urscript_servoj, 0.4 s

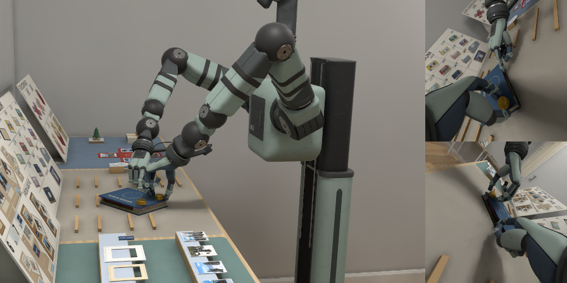R joints 117 10 41 100 -2 -1 -64, 488 75 6, 7 17 -98, 34 92 18, 0, tips 28 66 79, 24 92 102, 5 34 54, -8 31 49. L joints 151 34 -2 126 -8 1 -62, 455 221 38, 5 -4 -100, -79 61 -6, 31, tips 13 -18 104, 20 -61 106, 6 -61 105, -8 -34 55. Torso joints 607. Base. Camera 655 1667 469, -22 -96 -19, -97 22 3
servoj([2.0467, 0.1697, 0.7103, 1.7448, -0.0373, -0.0212, -1.1251]) # right
rq_move(255) # right
set_thumb([0.028, 0.066, 0.079]) # right
set_index([0.024, 0.092, 0.102]) # right
set_middle([0.005, 0.034, 0.054]) # right
set_ring([-0.008, 0.031, 0.049]) # right
servoj([2.6435, 0.5905, -0.0415, 2.2052, -0.1314, 0.0220, -1.0817]) # left
rq_move(157) # left
set_thumb([0.013, -0.018, 0.104]) # left
set_index([0.020, -0.061, 0.106]) # left
set_middle([0.006, -0.061, 0.105]) # left
set_ring([-0.008, -0.034, 0.055]) # left
set_torso([0.607])
set_base([0.000, 0.000, 0.0000])

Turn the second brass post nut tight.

set_thumb([0.027, 0.067, 0.080]) # right
set_index([0.025, 0.093, 0.102]) # right
servoj([2.6281, 0.5940, -0.0406, 2.2026, -0.1366, 0.0311, -1.0899]) # left
set_base([0.000, 0.000, -0.0001])
